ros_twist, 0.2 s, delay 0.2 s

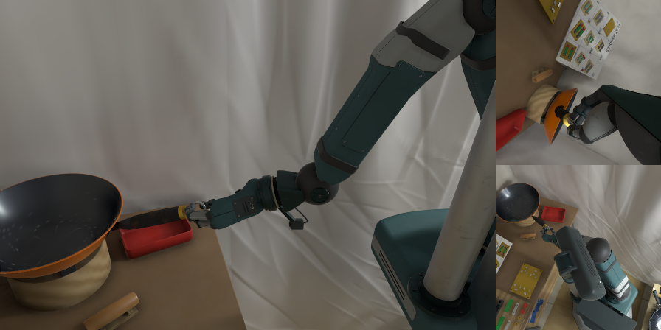R 168 543 1007, 68 63 -38, -67 74 3, 9, tips 15 34 124, 24 57 125, 7 58 125. Base. Camera -425 505 1468, 85 -8 -52, -9 -100 1

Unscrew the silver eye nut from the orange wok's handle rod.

twist: {linear: {x: 0.007, y: -0.004, z: -0.008}, angular: {x: -0.39, y: -1.97, z: 0.65}}
gripper: {position: 0.009}
thumb: {thumb_x: 0.000, thumb_y: 0.000, thumb_z: 0.000}
index: {index_x: -0.004, index_y: 0.005, index_z: 0.002}
middle: {middle_x: 0.000, middle_y: 0.000, middle_z: 0.000}
cmd_vel: {linear: {x: 0.000, y: 0.000}, angular: {z: 0.00}}
